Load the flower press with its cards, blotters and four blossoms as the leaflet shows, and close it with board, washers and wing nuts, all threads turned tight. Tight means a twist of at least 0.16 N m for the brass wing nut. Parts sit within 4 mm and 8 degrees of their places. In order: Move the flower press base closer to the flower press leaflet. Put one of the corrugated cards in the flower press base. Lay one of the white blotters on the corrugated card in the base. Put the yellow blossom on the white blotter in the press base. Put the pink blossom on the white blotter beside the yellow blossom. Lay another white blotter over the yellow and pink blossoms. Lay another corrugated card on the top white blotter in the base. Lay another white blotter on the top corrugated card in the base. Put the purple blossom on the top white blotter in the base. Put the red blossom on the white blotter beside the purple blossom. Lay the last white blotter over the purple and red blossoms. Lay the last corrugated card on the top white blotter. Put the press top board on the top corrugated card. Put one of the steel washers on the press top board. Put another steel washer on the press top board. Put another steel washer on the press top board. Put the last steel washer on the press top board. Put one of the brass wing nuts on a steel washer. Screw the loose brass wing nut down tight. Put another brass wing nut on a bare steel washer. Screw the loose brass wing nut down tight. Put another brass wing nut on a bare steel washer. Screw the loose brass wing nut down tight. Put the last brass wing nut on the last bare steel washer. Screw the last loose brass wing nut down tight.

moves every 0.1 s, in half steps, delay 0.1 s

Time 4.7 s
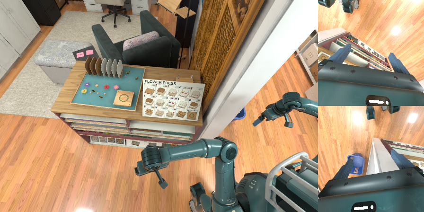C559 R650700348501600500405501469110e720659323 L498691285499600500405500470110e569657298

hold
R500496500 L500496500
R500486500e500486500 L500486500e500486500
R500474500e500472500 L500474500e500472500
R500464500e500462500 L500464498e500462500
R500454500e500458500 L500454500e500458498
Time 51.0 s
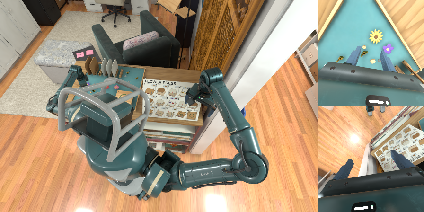C559 R549661347500600500419501558110e570620276 L354758452496600504453494588056e355701375

L476510501495490493500
hold
L500502500500500502500
hold
L500504500
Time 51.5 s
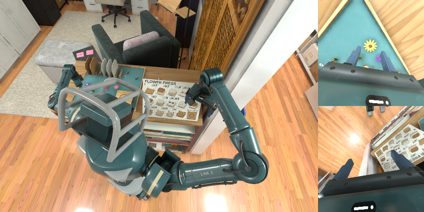C559 R549661347500600499419501558110e570620276 L350760452500600501447500585056e356701377

L502520500500498500500
L502536500
L502542500498498502500
L500538500
L500524500500500500500
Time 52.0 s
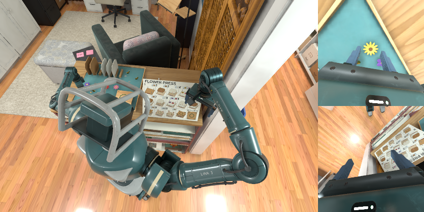C559 R549661347500600499419501558110e570620276 L350768452499600500446500584056e358703378

L500510500
L500504500
hold
hold
L500500498500500500497
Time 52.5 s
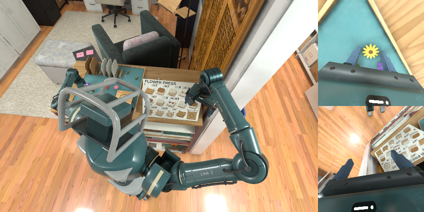C559 R549661347500600499419501558110e570620276 L350770452499600500446500584056e358704378

hold
L500500500500500500497
hold
L500500500500500500497
L500500500
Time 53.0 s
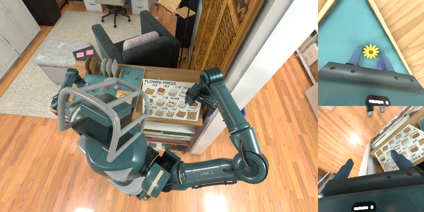C559 R549661347500600499419501558110e570620276 L350770452499600500446500584047e358704378

L500500500500500500497
hold
L500500500500500500497
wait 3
L500468500
L504434501
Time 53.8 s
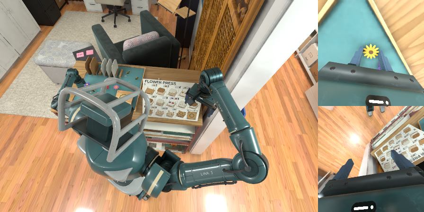C559 R549661347500600499419501558110e570620276 L350768452500600500446500584044e358703378

L529424503500498502500
L558432505
L579446509498498500500
L596462510
L604472511500498498500
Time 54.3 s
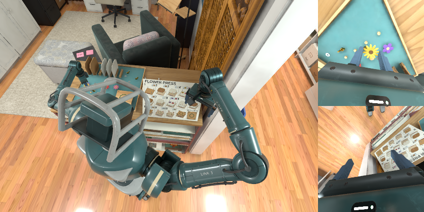C559 R549661347500600499419501558110e570620276 L367751454498600500445499583044e357699380

L604480511
L604484513500498500500
L606488512
L608490512500498498500
L608492512
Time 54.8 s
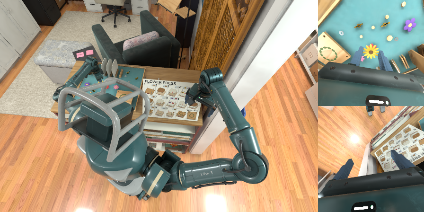C559 R549661347501600499419501558110e570620276 L396746457498600499443499582044e364698390

L608496512502498498500
L606498512
L608498512500498498500
L606500512e573516543
L606502512500498500500e575512539
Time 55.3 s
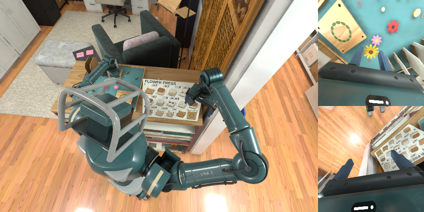C559 R549661347501600499419501558110e570620276 L426746460499600499442500581044e382705401

L606504512
L608506512
L606508512500498498500
L606510512
L604514511502498500500
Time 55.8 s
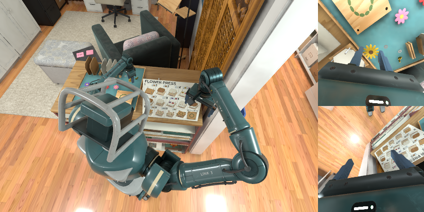C559 R549661347501600499419501558110e570620276 L456747464499600499440500580044e407708409

L604518511502498500500
L602522511
L587528510500498500500
L569530507
L535518504502498500500
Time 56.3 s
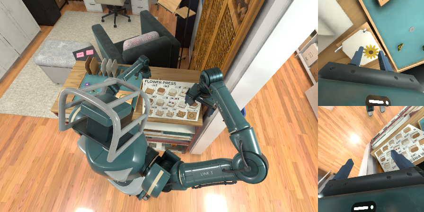C559 R549661347501600499419501558110e570620276 L481754466498600499439500579044e432705411

L511506502
hold
hold
L496524501499500496500
L496546501501500496500
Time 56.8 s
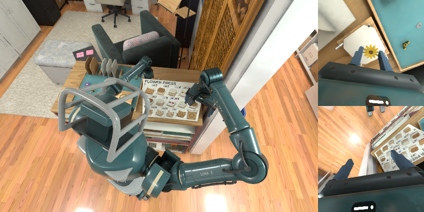C559 R549661346500600499419501558110e570620276 L483756466500600500439500579044e433705410

L496552499
L500544500
L500530500
L500516500500500500510
hold
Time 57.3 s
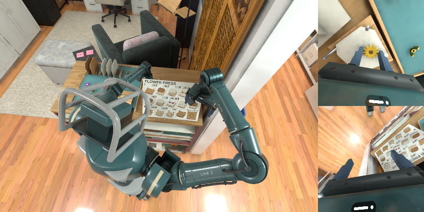C559 R549661347500600499419501558110e570620276 L482767466500600500439500579046e434708408

hold
hold
hold
hold
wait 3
L500468500
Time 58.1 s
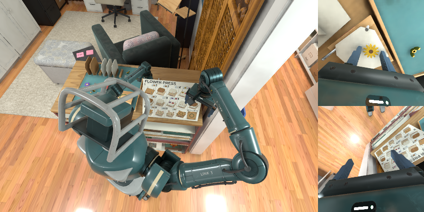C559 R549661347500600499419501558110e570620276 L482767466500600500439500579054e434708408

L498432500
L494414501504506499500
L486414501506516501500
L468432502513532504500
L450456503517544505500
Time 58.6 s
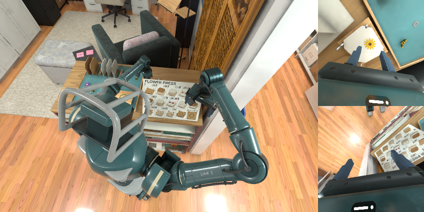C559 R549661347500600499419501558110e570620276 L480747467500600505446496584054e425705411

L427474500518550507500
L408480499514552508500
L398486497508548509500
L393494496504544511500e395480485
L395506493500540510500
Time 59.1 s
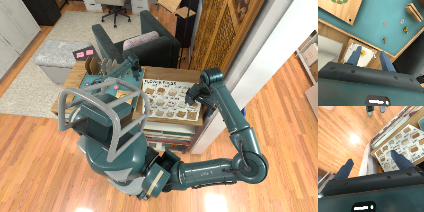C559 R549661347500600499419501558110e570620276 L456741466499598518491482598054e398704409

L393514494496536509500
L395524493491534508500
L399532493489532506500
L409546491484528503500
L417558491482526501500
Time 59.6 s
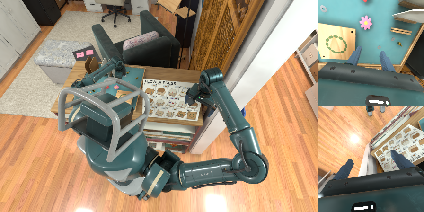C559 R549661347500600499419501558110e570620276 L427748464497599512525489596054e377698402

L440562493483520497500
L460558493485514497500
L479536496491508498500
hold
hold
